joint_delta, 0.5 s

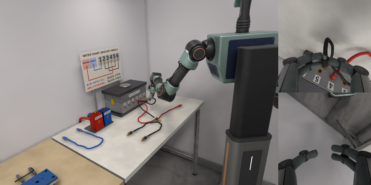R joints -16 7 137 4 -99 -86, 384 -257 144, 37 -3 -93, 1 100 -3, 30, tips 0 -24 129, 12 23 130, -12 23 131. L joints 12 28 87 17 -79 -21, 558 455 85, 35 20 -92, -89 37 -26, 12, tips 0 16 129, 12 -12 131, -12 -13 130. Torso joints 853. Base. Camera -954 599 689, 94 -3 -34, -5 -100 -6

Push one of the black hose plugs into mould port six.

R498499502500500500501t500500500i500500500m500500500 L649403298418530217488t500486492i500510494m500512494 B500500500
